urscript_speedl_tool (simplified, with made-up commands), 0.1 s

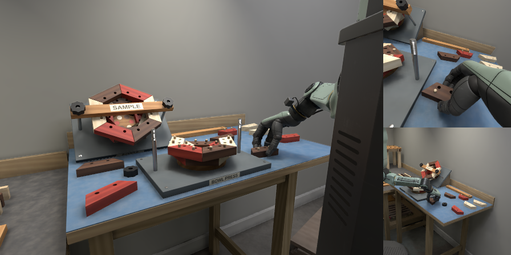R 270 257 775, -35 93 -13, -36 0 93, 42, tips 19 23 149, 31 84 150, 9 84 151, -13 48 79. Base. Camera 281, 0 22 98, 100 1 0

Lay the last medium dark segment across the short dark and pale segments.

speedl(in_tool([0.000, 0.000, 0.000, 0.00, 0.00, 0.00]), a=5)
rq_move(202)
set_thumb([0.021, 0.153, -0.060])
set_index([-0.010, -0.071, -0.022])
set_middle([0.000, -0.070, -0.030])
set_ring([0.000, -0.010, -0.010])
set_base([0.000, 0.000, 0.00])
